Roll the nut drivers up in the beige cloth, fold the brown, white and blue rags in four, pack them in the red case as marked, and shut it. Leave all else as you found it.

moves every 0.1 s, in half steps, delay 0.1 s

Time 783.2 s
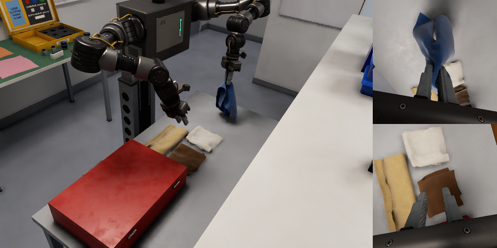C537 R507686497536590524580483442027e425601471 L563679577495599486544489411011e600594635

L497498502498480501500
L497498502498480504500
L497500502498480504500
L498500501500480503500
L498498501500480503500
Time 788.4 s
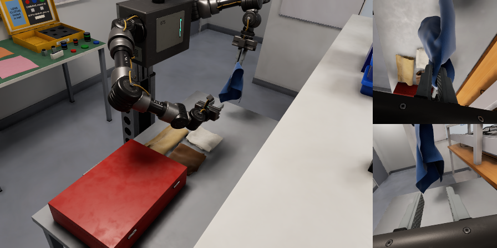C537 R549683536555514582583500444040e452640473 L574654582483595474583500444011e603586659

hold
hold
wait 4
R506500511
R511500524502500499500
R516502538
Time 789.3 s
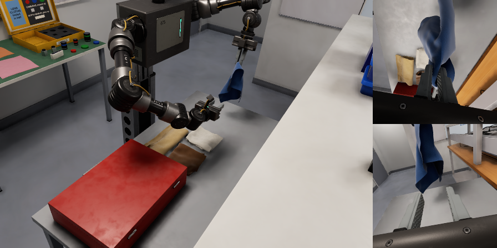C537 R549683536556514582583500444040e452640473 L574654582483595474583500444011e603586659

R519504546502500499500
R522506549502500499500
R522506553502500499497
R524506555502500499500
R524504555502500499500e538516517
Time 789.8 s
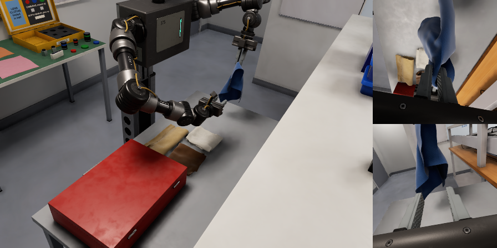C537 R554685548555512582583500444040e459644476 L574654582483595474583500444011e603586659

R522504549502500499500e534514515
R518504544502500499500e529516516
R514504535502502499500e522514513
R509502526503502498500
R505502514
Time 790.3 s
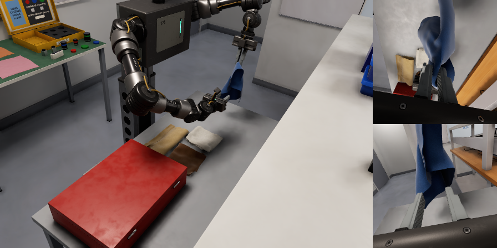C537 R559686559555510583583500444037e467648480 L574654582483595475583500444011e603586659

hold
R500498500
hold
hold
R502498509500500500497
R504496515500498500495
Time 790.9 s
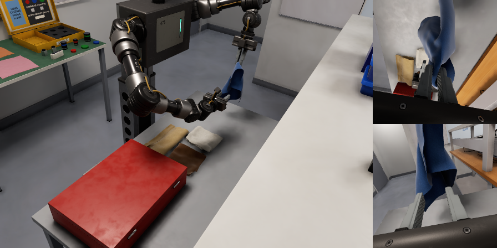C537 R560686561556509582583500444037e467649481 L574654582483595474583500444011e603586659

R507494522
R508494524
R510494527
R512496526498500501497
R514498525
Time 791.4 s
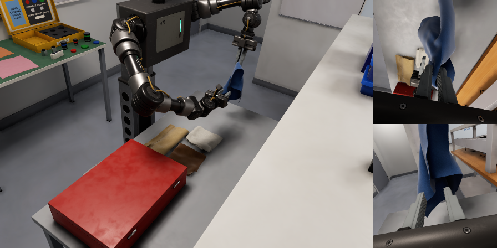C537 R562685567555508583583500444032e471650483 L574654582483595474583500444011e603586659

R515500524
R514502525
R514502522500500500497
R512500519
R508500514
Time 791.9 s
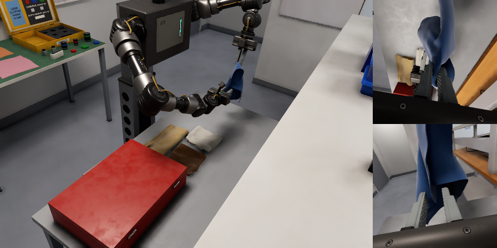C537 R566685573555509583583500445026e476652486 L574654582483595474583500444011e603586659

hold
hold
R500500500
R500500500500500500495
hold
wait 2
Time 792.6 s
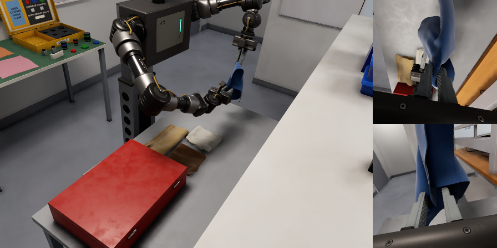C537 R567685574555509583583500445026e477652487 L574654582483595474583500444011e603586659

hold
hold
R498500501500500500495
hold
hold
hold
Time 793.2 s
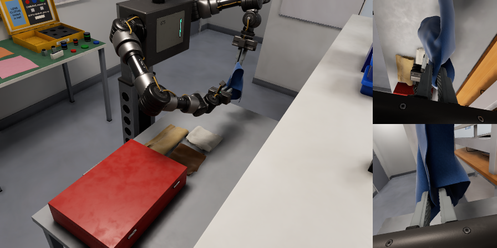C537 R566685575555509583583500445016e477652487 L574654582483595474583500444011e603586659

R500500500500500500495
hold
hold
hold
R500498500500500500497
hold
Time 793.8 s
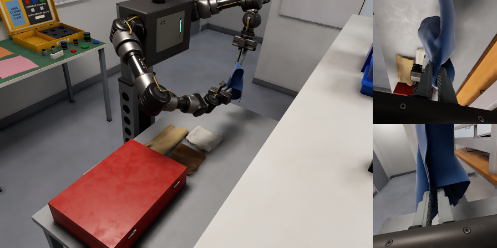C537 R566685575555509583583500445011e477652487 L574654582483595474583500444011e603586659

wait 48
R498500501500500500495
hold
R500500500
hold
hold
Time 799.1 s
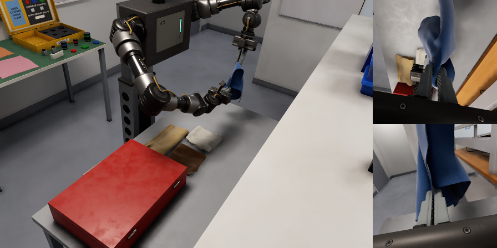C537 R566685575555509583583500445002e477652487 L574654582483595474583500444011e603586659

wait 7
R499490498491502504500 L503504508494500505500
R499478496483502510500e512442483 L508510514489500508500
R500466493478500514500 L514516522487500510500
R501460494476500515500 L518520527486500511500
R500456493476500515500 L519522528486500511500
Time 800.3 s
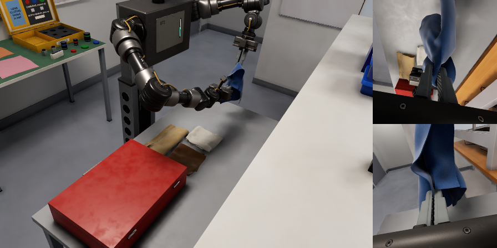C537 R566681574555520581583500444002e479643484 L575655584479593469583500444011e605590666

R498452491478500514500 L518522527484500509500
R497450490478500514500 L518522527486500508500
R498452491478500514500 L516522525487498510500
R500458493478500517500 L514520522486498511500
R501466494479500516500 L513518518486500508508
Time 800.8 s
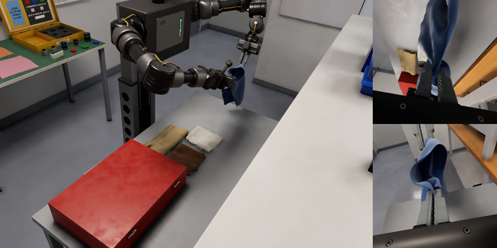C537 R566669571552542575583499444002e482622482 L580661591471586458583500444011e606601682

R502472496482500513500e523424518 L512516516489500506500
R502476496484500509500e516436515 L508514511492500506510
R502480496484500509500 L504510509494500505505e494512522
R502484499487500510500 L504512509495500504506e494508519
R502482499487500510500 L505508506495500504500
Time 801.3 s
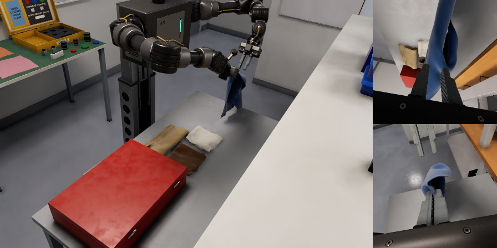C537 R566663570547557567582499443002e487605485 L582665594466580451583500444021e605608692

R500486500487500510500 L503512508494500505515
R503484500486500508500 L503510508494500505500
R503484500486500508500 L504510509495500504509
R502482499486500508500 L506512508495500504500
R500482497487500510500 L506514508492500503500
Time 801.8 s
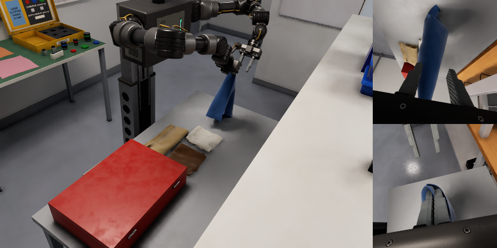C537 R567658570541569559582499443002e491594490 L584668597463576447583501444045e604610696

R500480497486504511500 L504516509489496506500
R501478494482508513500 L506518511486492508500
R501474494480510513500 L505522514483490510500
R501472494480510513500 L505524516482490509497
R500472493480510513500 L502526519482490509500
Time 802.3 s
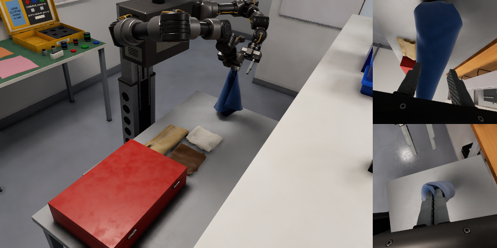C537 R567654569536579549580500441002e494582498 L585672598462570439585500447045e601616704

R500474490481510514500 L502528519482490509500
R499474488481510514500 L499528518483490510500
R499474488481510514500 L498530517483490510500
R498476491480510513500 L495530514483490510500
R500480493480510513500 L494530509482490509500
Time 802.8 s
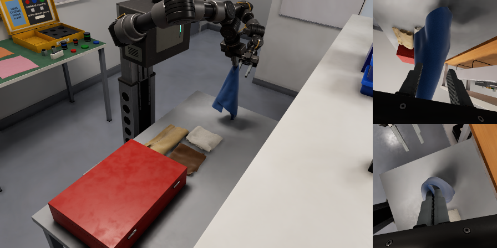C537 R567646566529591530575498433002e497569509 L585680603462554425589500455042e595624715

R500482493481512514500 L491530504480488507500
R498484491484512515500e512466556 L490532503479488508500
R498484491486512515500 L487534500479488508500
R498484491488512514500 L484538499478488507500
R497486490485512514500 L482538496478488507500
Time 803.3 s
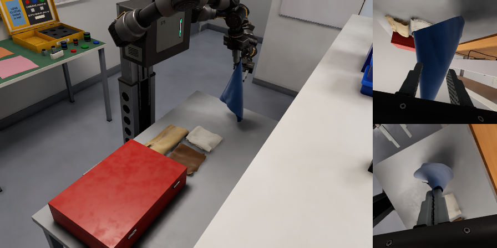C537 R567642565519597513568496427002e500561523 L583688605466538414593500464042e591631720

R497488490485512514500 L482536496478488507497
R498488494486512515500 L482532496479488506497
R498490494486514515500 L483528498479488506500
R498492494485512514500 L488520497478488507500
R496494495487512512500 L492514496480488507500
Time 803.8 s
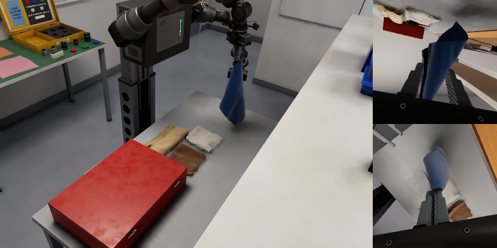C537 R567638562507600500560496420002e504557536 L579696604474519405596499474039e589642719

R496498495492508509500 L493508498486492505500
hold
R499500498
hold
hold
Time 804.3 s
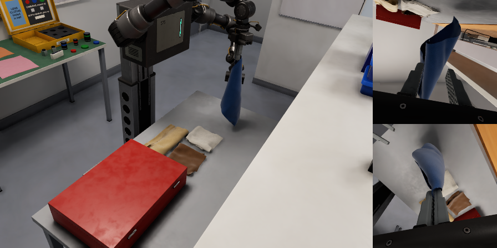C537 R566638562500600493556494417002e506557544 L578699604479508403598500479039e587648718

hold
hold
hold
hold
hold
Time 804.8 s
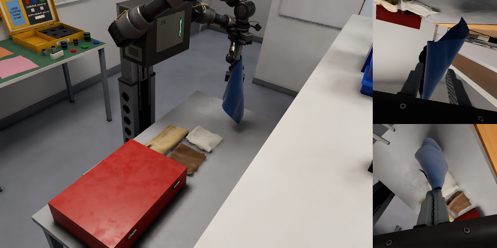C537 R566638562500600493556494417002e506557544 L578698604479508403598500479039e587647718

hold
hold
hold
hold
hold
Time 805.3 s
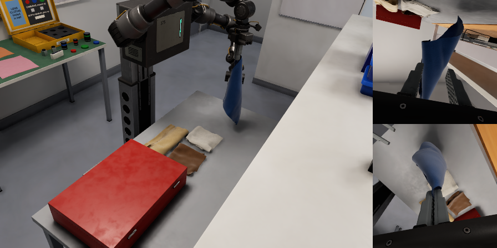C537 R566638562501600493556494417002e506557544 L578698604479508403598500479039e587647718

hold
hold
hold
hold
hold
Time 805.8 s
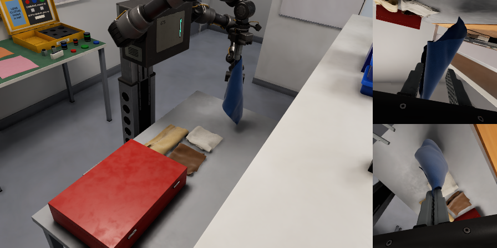C537 R566638562501600493556494417002e506557544 L578698604479508403598500479039e587647718

hold
hold
hold
hold
hold
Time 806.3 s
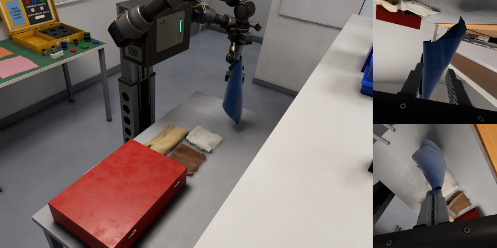C537 R566638562501600493556494417002e506557544 L578698604479508403598500479039e587647718

hold
hold
hold
hold
hold
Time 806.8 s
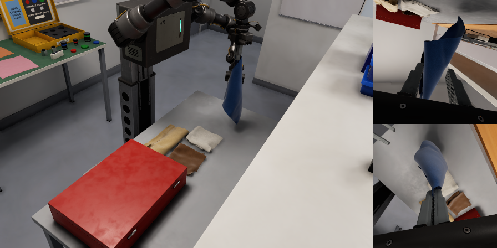C537 R566638562501600493556494417002e506557544 L578698604479508403598500479039e587647718

hold
hold
hold
hold
hold
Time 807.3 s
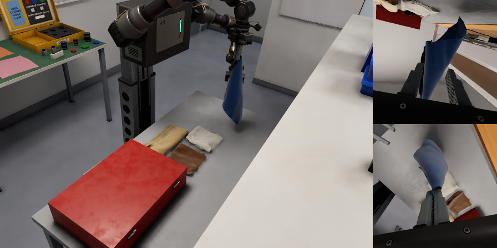C537 R566638562501600493556494417002e506557544 L578698604479508403598500479039e587647718

hold
hold
hold
hold
hold
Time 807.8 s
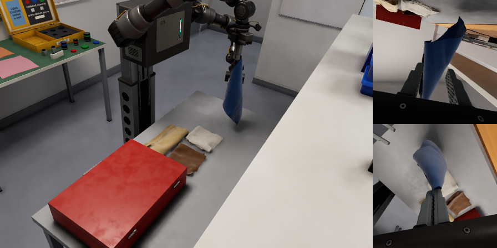C537 R566638562501600493556494417002e506557544 L578698604479508403598500479039e587647718

hold
hold
hold
hold
hold
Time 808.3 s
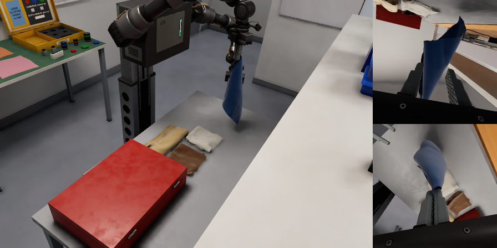C537 R566638562501600493556494417002e506557544 L578698604479508403598500479039e587647718

hold
hold
hold
hold
hold
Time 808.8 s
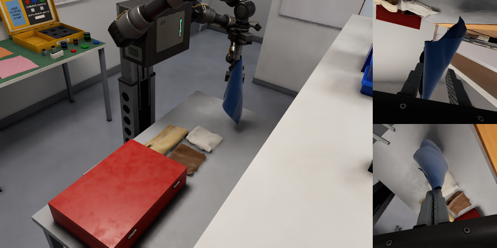C537 R566638562501600493556494417002e506557544 L578698604479508403598500479039e587647718

R500500500505498494500 L499498498
R502500499510498487500 L499496498500498500500
R500500497515498484500 L495496496
R498500497515498484500 L494496495500498500500
R498500497515496484500 L492496496500498500500
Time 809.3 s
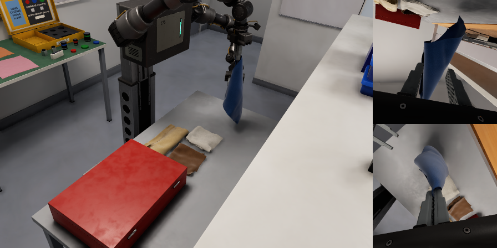C537 R567638562506600498557495418002e504557535 L578698604480508402598500480039e587647718

R500500500515496484500 L493494498500496500500e503496498
R500502500515496484500 L493494498
R499500498514498485500e475510446 L493494498
R496500495514498485500 L490494497500498500500
R496500495515496484500 L490492497
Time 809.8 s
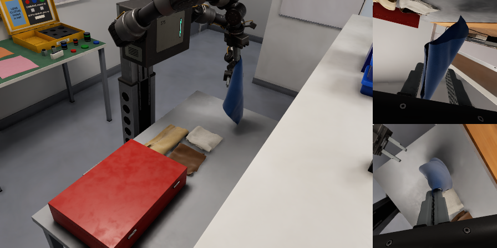C537 R566638561522597512559497419002e498560520 L576697602482508402598500482039e588647718

R498500497515496484500 L489492496500498500500
R498500497515496484500 L489494496500498500500
R498500497515498484500 L489494496500496500500
R498498497515498484500 L490492497
R496498495512496483500 L492492496500498500500
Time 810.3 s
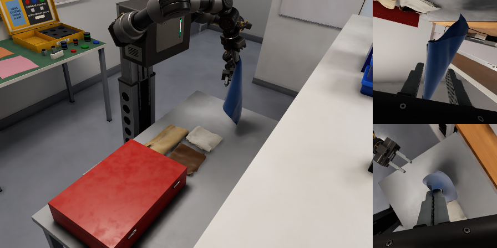C537 R566638561534591525561499421002e491565507 L573695602484509402599500484039e587647718

R496498495512496483500 L492492496500498500497
R496500498515496484500e472526459 L492494496
R498500497515498484500 L493494498500498500500
R498498497515498484500 L493494498500496500500
R499496498515496484500 L493494498
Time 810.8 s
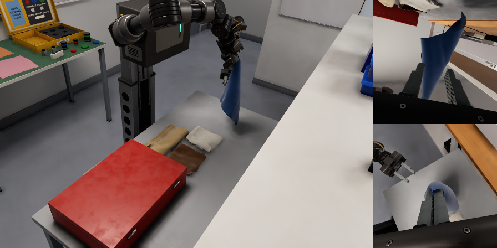C537 R565638560546581536563499422002e484572496 L571693601486509401599500486036e587647719

R497498500514496485500 L493496498
R499498498514496485500 L493496498500498500500
R500498500514496485500
R501496502514498485500 L497498500500498500500
R500496500509498488500
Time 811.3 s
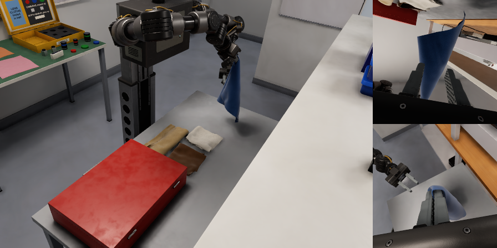C537 R565638559555569547565500424002e479581487 L570692600488509401599500488036e587648719

hold
R500500500 L500500500
hold
hold
hold
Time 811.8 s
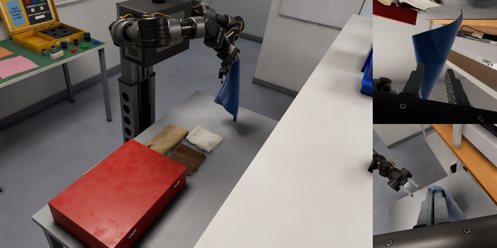C537 R565637559558564550566500425002e477585484 L570692600489509401599500489036e587648719

hold
L499500498
hold
hold
hold
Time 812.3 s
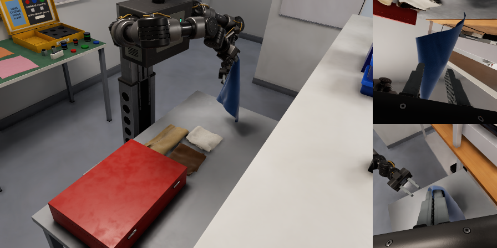C537 R565637559558564550566500425002e477585485 L570692600489509401599500489036e587648719

hold
hold
L498498501
hold
hold
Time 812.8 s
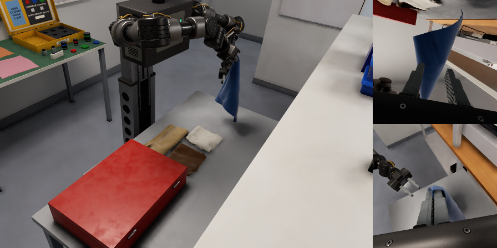C537 R565637559558564550566500425002e477585485 L570692600489509401599500489036e587648719

hold
hold
hold
hold
hold
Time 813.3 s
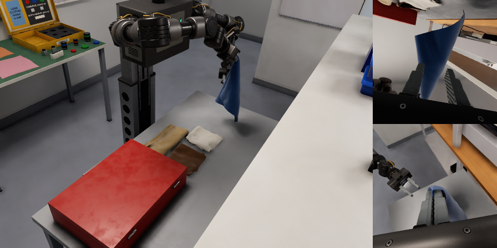C537 R565637559558564550566500425002e477585485 L570692600489509401599500489036e587648719

hold
hold
hold
hold
hold
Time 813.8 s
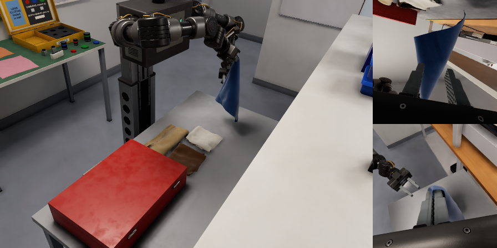C537 R565637559558564550566500425002e477585485 L570692600489509401599500489036e587648719

hold
hold
hold
hold
hold
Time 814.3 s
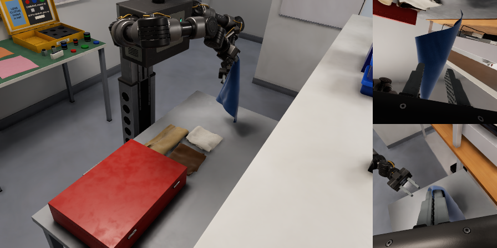C537 R565637559558564550566500425002e477585485 L570692600489509401599500489036e587648719

hold
hold
hold
hold
hold
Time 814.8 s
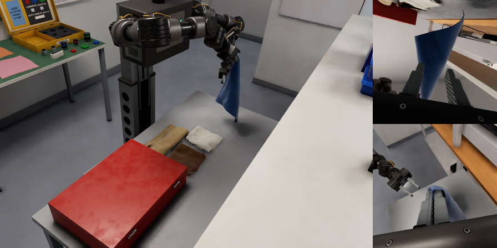C537 R565637559558564550566500425002e477585485 L570692600489509401599500489036e587648719

hold
hold
hold
hold
hold
hold
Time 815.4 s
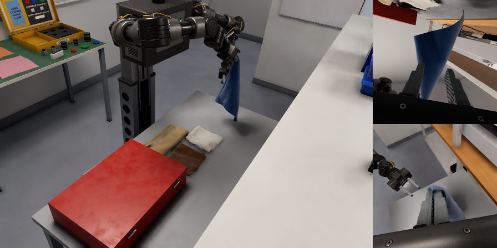C537 R565637559558564550566500425002e477585485 L570692600489509401599500489036e587648719

hold
hold
hold
hold
hold
